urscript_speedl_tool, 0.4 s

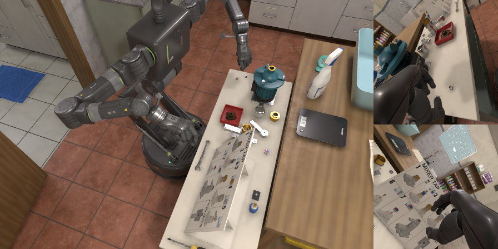R -39 903 544, 25 88 -39, 94 -32 -11, 35, tips 15 22 125, 24 72 126, 6 72 125, -10 40 66, -21 39 60. L 260 1115 1157, 5 100 -5, -15 6 99, 12, tips 18 -28 107, 18 -66 108, 6 -44 74, -10 -40 66, -21 -39 59. Base. Camera 1976, -3 82 57, 100 4 0

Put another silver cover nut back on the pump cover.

speedl(in_tool([0.001, 0.001, 0.000, 0.00, 0.00, 0.00]), a=5) # right
rq_move(160) # right
set_thumb([0.000, 0.000, 0.000]) # right
set_index([0.000, 0.000, 0.000]) # right
set_middle([0.000, 0.000, 0.000]) # right
set_ring([0.000, 0.000, 0.000]) # right
set_little([0.000, 0.000, 0.000]) # right
speedl(in_tool([0.003, 0.004, 0.070, 0.00, 0.06, 0.11]), a=5) # left
rq_move(224) # left
set_thumb([0.000, 0.000, 0.000]) # left
set_index([0.000, 0.000, 0.000]) # left
set_middle([0.000, 0.000, 0.000]) # left
set_ring([0.000, 0.000, 0.000]) # left
set_little([0.000, 0.000, 0.000]) # left
set_base([0.000, 0.000, 0.000])
